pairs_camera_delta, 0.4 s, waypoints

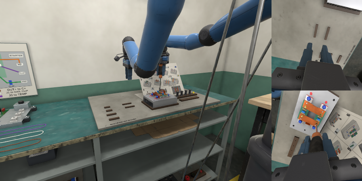R 180 -120 957, 1 96 28, -88 -13 46, 30. L -48 -89 905, -1 94 35, 43 32 -84, 24. Base. Camera 386, -1 -96 -28

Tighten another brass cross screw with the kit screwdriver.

R: position x=+0 y=+1 z=+1 rotation rx=+0.3 ry=+49.6 rz=+14.6 grip=-10 | L: position x=+0 y=+0 z=+0 | base forward=+0 left=+0 turn_left=+0.0
